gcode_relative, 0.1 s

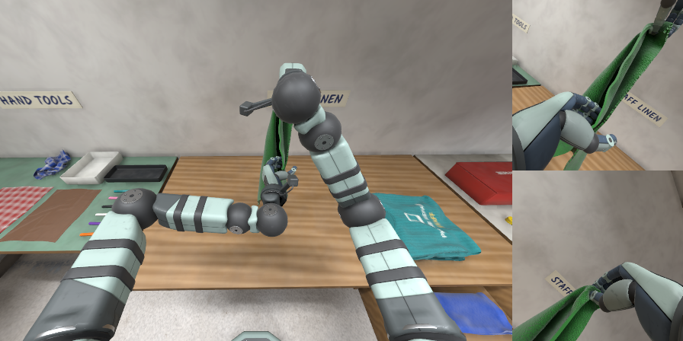R 595 -73 1382, 70 -10 -71, 70 -10 71, 0, tips 12 39 102, 15 51 106, 2 48 105, -11 43 102. L 542 -92 1193, 70 -71 -10, -72 -70 -1, 40, tips 13 -13 104, 18 -66 105, 3 -66 105, -11 -66 102. Base. Head 0 42. Camera 139 -1 1533, 74 0 -67, 0 -100 0

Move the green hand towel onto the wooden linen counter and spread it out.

T2 G91 G1 X0.4 Y1.1 Z0.0 A0.0 B0.0 C0.0 S37.3
T2 M100 (ring) 0.0 1.0 0.0
